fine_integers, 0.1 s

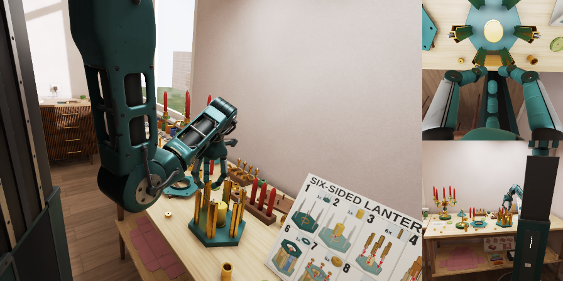R 284 234 200, -2 -2 -100, -7 -100 2, 24, tips 0 -20 153, 18 10 153, -18 10 153. Base. Camera 130 -346 544, 24 91 -33, 97 -22 9
28435,23397,19990,31202,-1130,-371,2415,0,-2038,15251,1771,1022,15277,-1758,1015,15273,0,0,0

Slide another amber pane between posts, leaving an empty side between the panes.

28439,23393,19970,31196,-1124,-376,2438,0,-2061,15310,1808,1071,15284,-1757,999,15277,486,0,-1
